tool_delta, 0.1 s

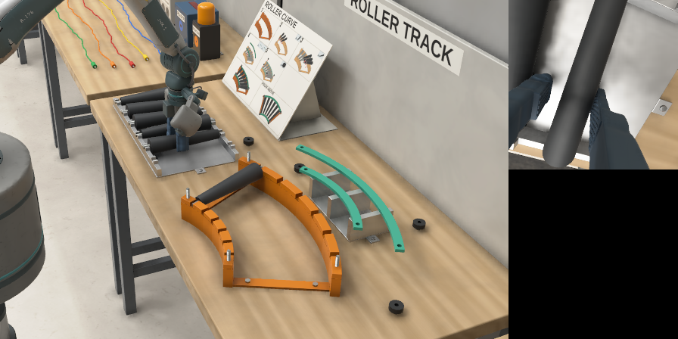R -169 961 1674, 0 100 -1, 45 0 -89, 52. Base. Camera 1838, 1 52 85, 100 -3 0

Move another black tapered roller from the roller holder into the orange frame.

R500500502500500500468
